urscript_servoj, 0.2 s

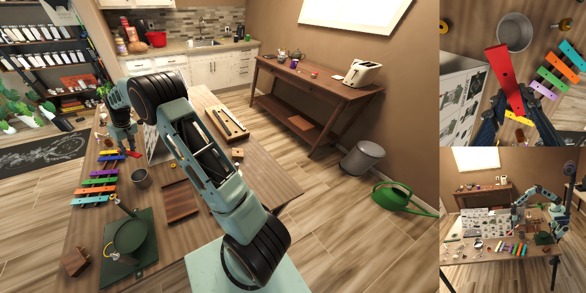R joints -19 47 7 69 6 52 -14, 634 307 957, 13 25 -96, -56 82 13, 27. Torso joints 355. Base. Camera -6 101 1493, 64 -29 -71, -42 -91 0
servoj([-0.3277, 0.8258, 0.1230, 1.2059, 0.1114, 0.8994, -0.2466])
rq_move(205)
set_torso([0.355])
set_base([0.000, 0.000, 0.0000])

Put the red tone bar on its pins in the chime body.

servoj([-0.3327, 0.8205, 0.1173, 1.2030, 0.1096, 0.9084, -0.2341])
rq_move(255)
